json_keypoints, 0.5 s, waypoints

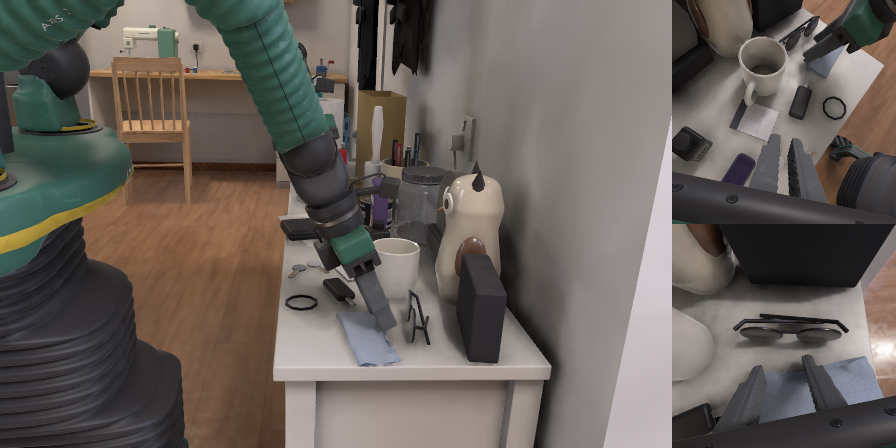R 566 -127 25, 42 3 -91, 8 -100 0, 43. L 503 110 132, 20 -47 -86, -92 -39 1, 12. Base. Camera 392 -855 397, 14 94 -31, 99 -14 3
{"right": {"points": [516.0, -131.0, 134.2, 563.4, -96.0, 25.1, 568.5, -158.7, 25.3]}, "left": {"points": [479.4, 167.3, 235.2, 488.2, 104.3, 132.3, 517.4, 116.7, 132.1]}, "base": [0.0, 0.0, 0.000]}

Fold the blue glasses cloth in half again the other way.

{"right": {"points": [527.4, -129.3, 132.1, 574.9, -94.4, 23.0, 580.1, -157.1, 23.3]}, "left": {"points": [479.3, 167.1, 235.3, 488.1, 104.1, 132.3, 517.3, 116.5, 132.1]}}
